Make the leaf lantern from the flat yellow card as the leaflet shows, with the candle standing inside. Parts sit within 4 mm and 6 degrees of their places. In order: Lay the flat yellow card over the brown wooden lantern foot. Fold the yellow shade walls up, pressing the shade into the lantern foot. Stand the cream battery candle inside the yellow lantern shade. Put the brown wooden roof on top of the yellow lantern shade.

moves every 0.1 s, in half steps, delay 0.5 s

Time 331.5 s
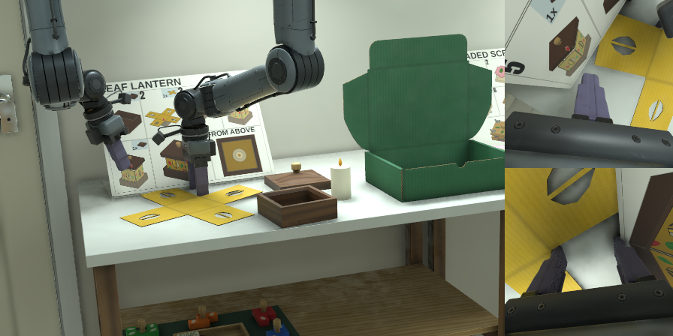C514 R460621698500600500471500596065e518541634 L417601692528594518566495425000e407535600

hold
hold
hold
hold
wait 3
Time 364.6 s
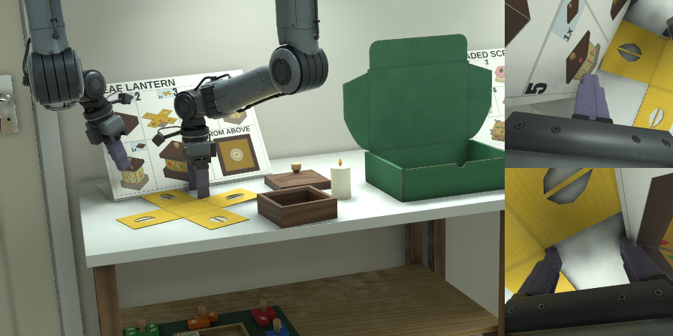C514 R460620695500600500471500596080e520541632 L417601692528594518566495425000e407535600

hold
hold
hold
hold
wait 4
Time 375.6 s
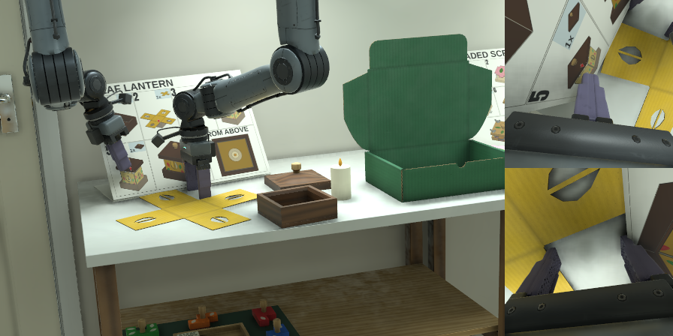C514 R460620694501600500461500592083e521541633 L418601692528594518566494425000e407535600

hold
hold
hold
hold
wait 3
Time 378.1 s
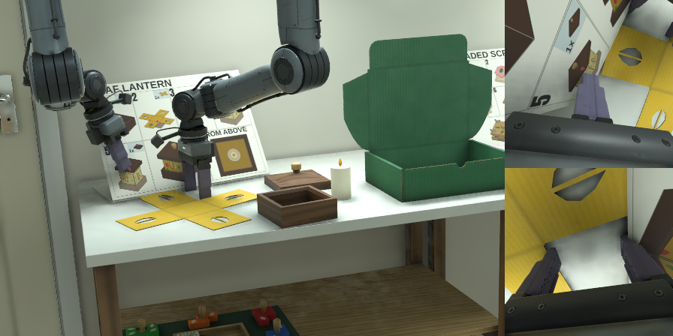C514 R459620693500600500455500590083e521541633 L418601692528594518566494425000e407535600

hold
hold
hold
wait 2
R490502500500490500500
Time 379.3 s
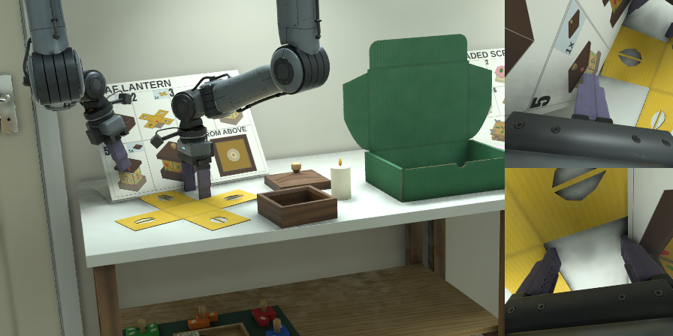C514 R459620693500600500454500589083e521541633 L418601692528594518566494425000e407535600

R492502501500488500500
hold
hold
hold
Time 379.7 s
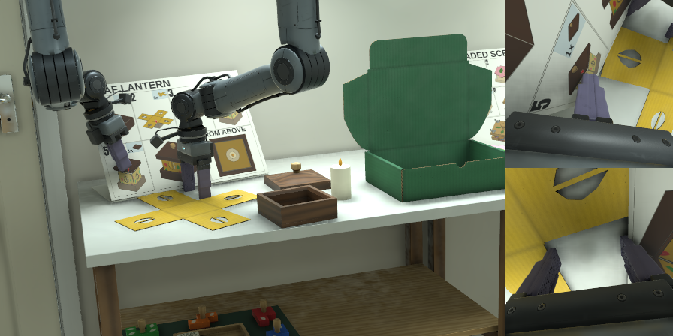C514 R459620693500600500453500588083e521541633 L418601692528594518566494425000e407535600

hold
hold
hold
hold
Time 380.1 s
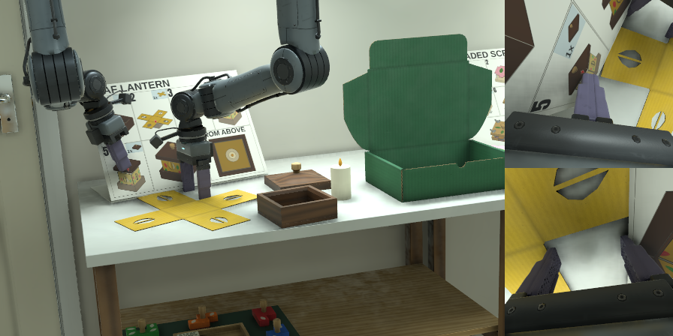C514 R459620693500600500452500588083e521541633 L417601692528594518566494425000e407535600

hold
hold
hold
hold
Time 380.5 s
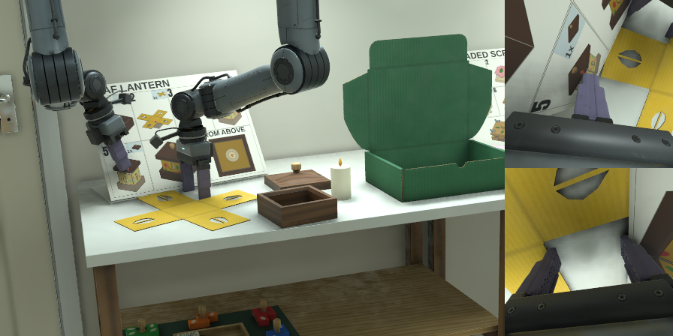C514 R459620693500600500452500588083e521541633 L417601692528594518566494425000e407535600

hold
hold
hold
hold
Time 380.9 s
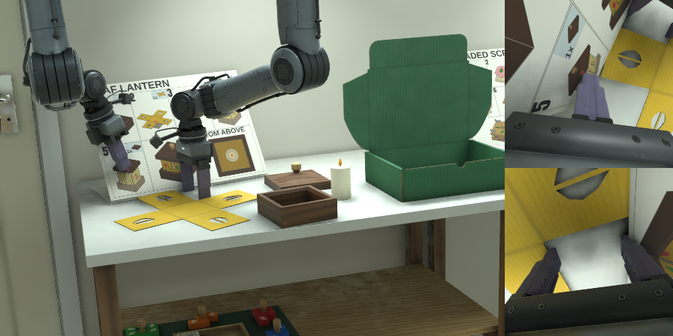C514 R459620693500600500452500588083e521541633 L417601692528594518566494425000e407535600

hold
hold
hold
hold
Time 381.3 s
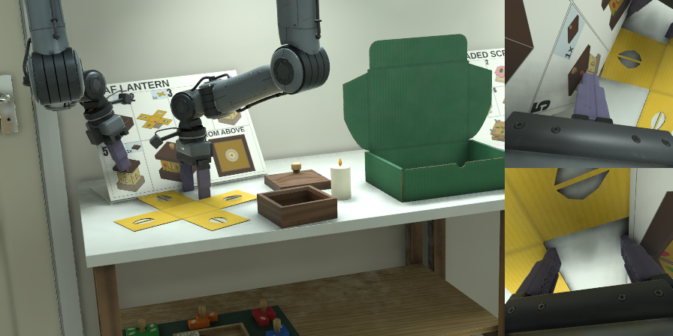C514 R458620693500600500452500587083e521541633 L417601692528594518566494425000e407535600

hold
hold
hold
hold
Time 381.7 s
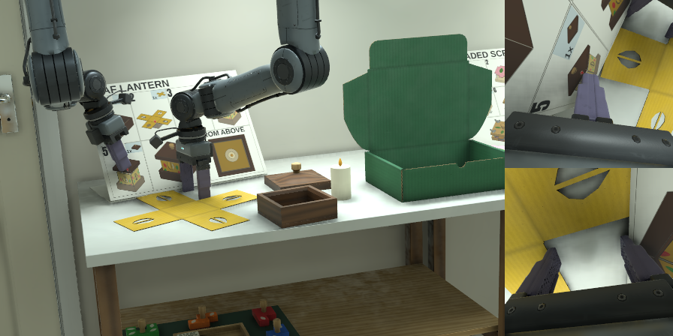C514 R458620693500600500451500587083e521541633 L417601692528594518566494425000e407535600

hold
hold
hold
hold
hold
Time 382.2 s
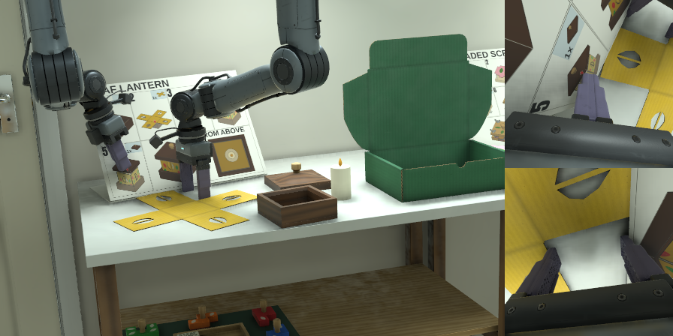C514 R458621693500600500451500587083e521541633 L417601692528594518566494425000e407535600

hold
hold
hold
hold
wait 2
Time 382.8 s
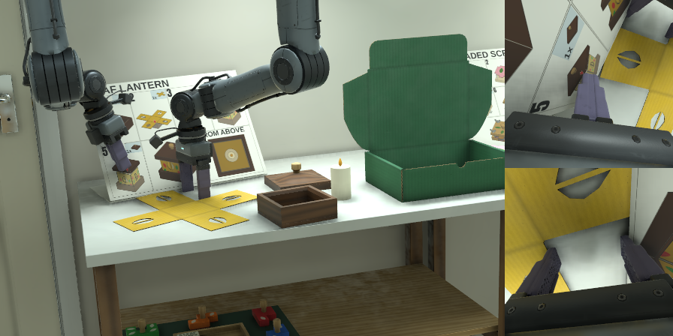C514 R458621693500600500451500587083e521541633 L417601692528594518566494425000e407535600

hold
hold
hold
hold
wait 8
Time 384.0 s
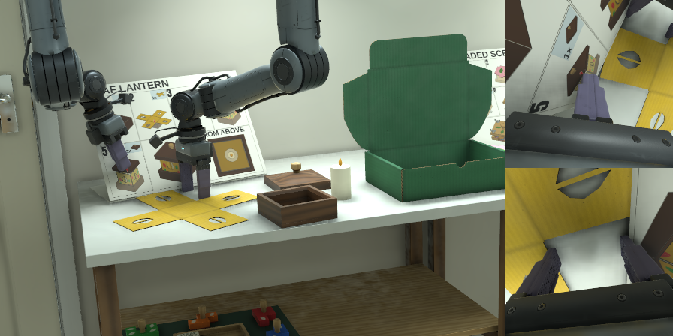C514 R458620693500600500450500587083e520541633 L417601692528594518566494425000e407535600

hold
hold
hold
hold
hold
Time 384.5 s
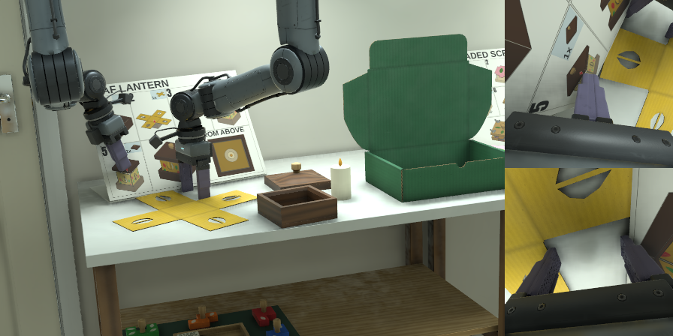C514 R458621693500600500450500587083e521541633 L417601692528594518566494425000e407535600

hold
hold
hold
hold
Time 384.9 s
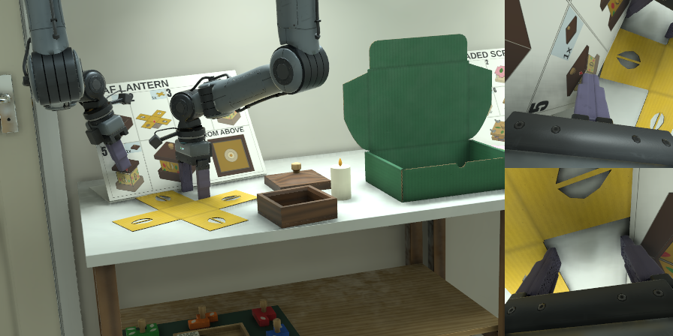C514 R458621693500600500450500587083e520541633 L417601692528594518566494425000e407535600

hold
hold
hold
hold
hold
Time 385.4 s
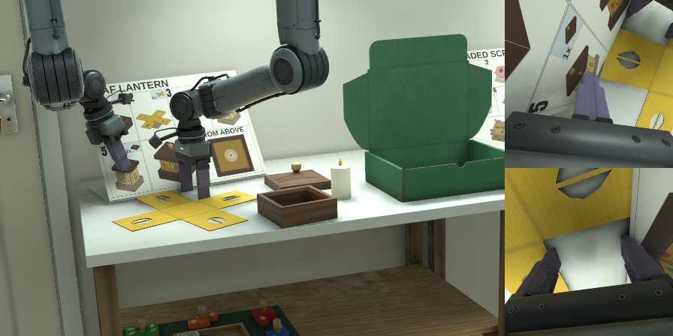C514 R458621693500600500450500587083e520541633 L417601692528594518566495425000e407535600

hold
hold
hold
hold
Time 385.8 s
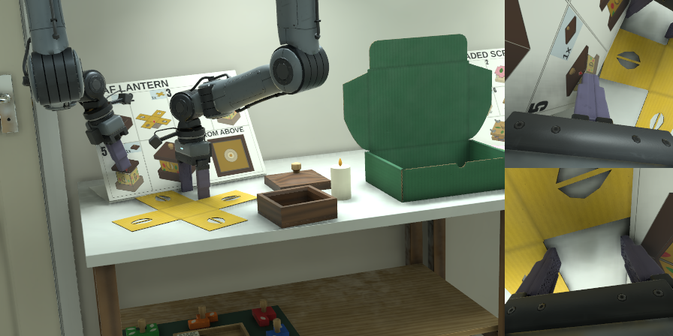C514 R458621693500600500450500587083e520541633 L417601692528594518566495425000e407535600

hold
hold
hold
hold
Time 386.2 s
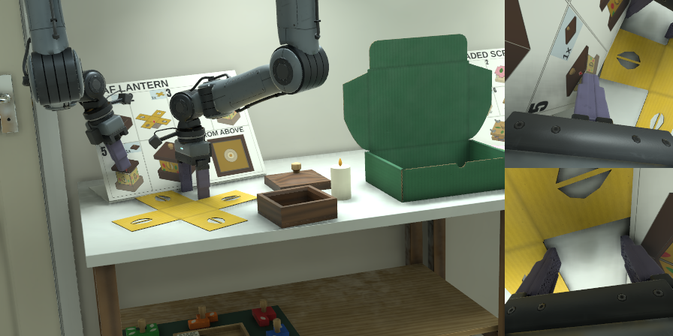C514 R458621692500600500450500587083e520541633 L417601692528594518566495425000e407535600

hold
hold
hold
hold
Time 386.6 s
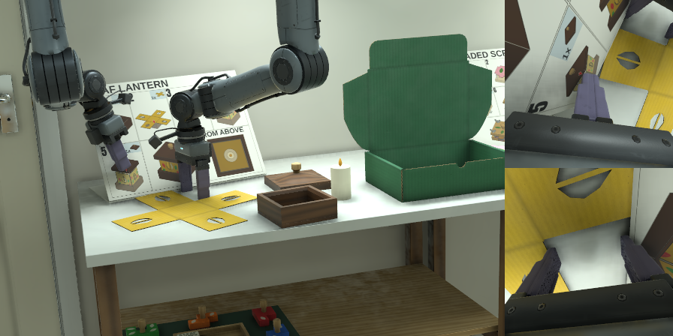C514 R458621692500600500450500586083e520541633 L417601692528594518566495425000e407535600

hold
hold
hold
hold
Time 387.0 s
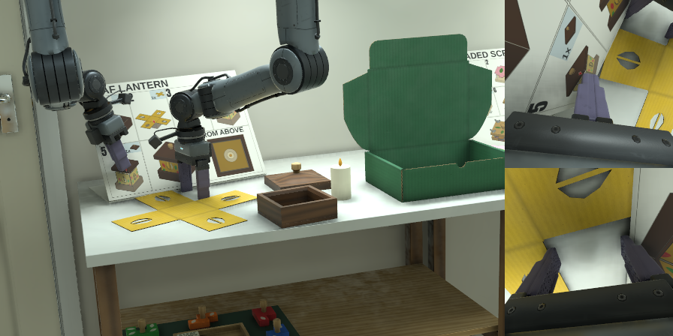C514 R458621692500600500450500586083e520541633 L417601692528594518566495425000e407535600

hold
hold
hold
hold
hold
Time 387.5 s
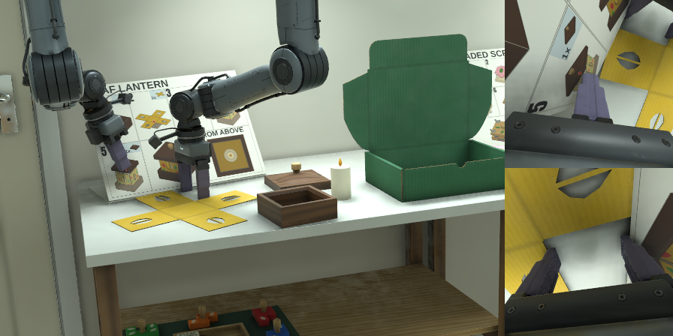C514 R458621692500600500450500586083e520541633 L417601692528594518566495425000e407535600

hold
hold
R500500500500500500500
hold
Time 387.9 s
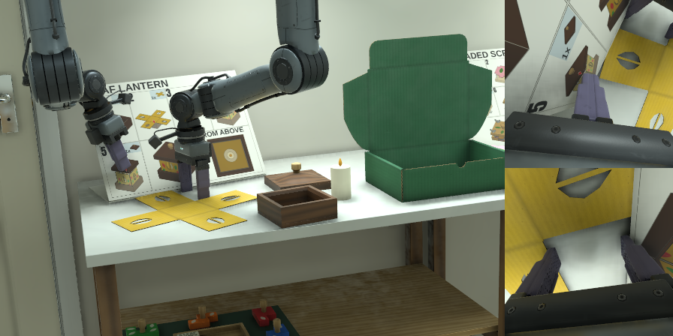C514 R458621692500600500450500586084e520541633 L417601692528594518566495425000e407535600

hold
R500500503
hold
R499500502500500500503
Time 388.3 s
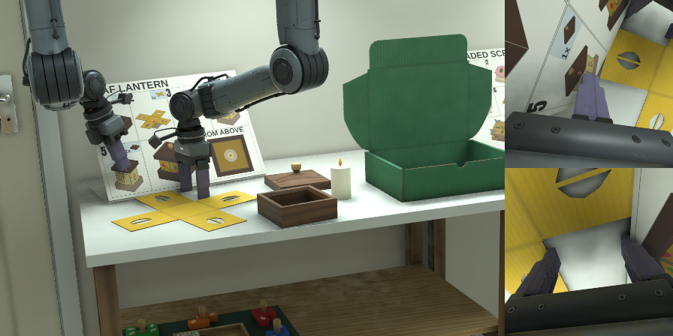C514 R458620692500600500450500587086e520541633 L417601692528594518566495425000e407535600

R500500503500498500500
R500502503
R500502503500498500500
hold
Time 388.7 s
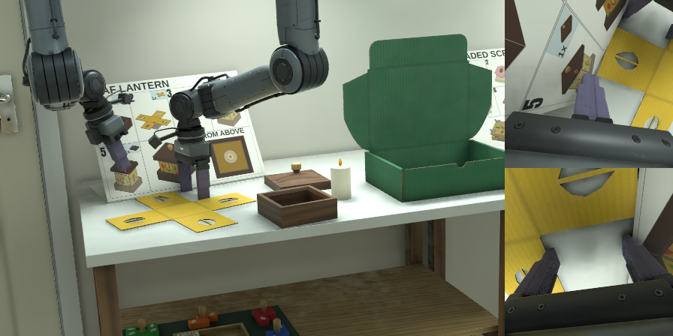C514 R458620692500600500450500586087e520541633 L417601692528594518566495425000e407535600

hold
R499502502
hold
hold
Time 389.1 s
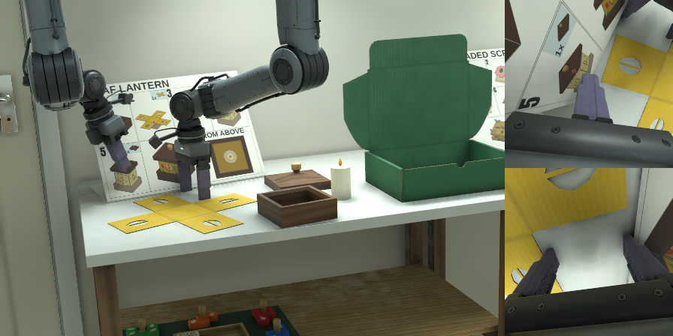C514 R458620692500600500449500586089e520541633 L417601692528594518566495425000e407535600

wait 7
L499498502
R499492502e500490503 L499490502e498490499
R499478502e500476503 L499476502e498476499
R499462502e500464500 L500462500e500464500
R500452500e501460496 L500450500e513458503
R501448498e499458494 L500448500e516456503
R500456500e501458498 L500456500e504458501
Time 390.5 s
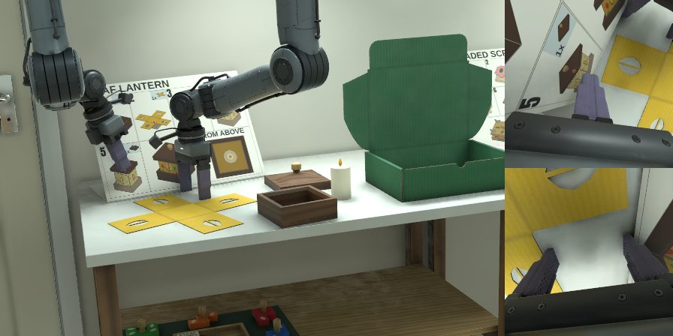C514 R458620692500600500448500586089e520540633 L417601692528594518566495425000e407534600

R499460502e500460500 L500460500e499460502
R499462502e500460500 L500462500e497460500
R500462500e502460501 L500462500e496460499
R501460498e502460501 L500460500e500460500
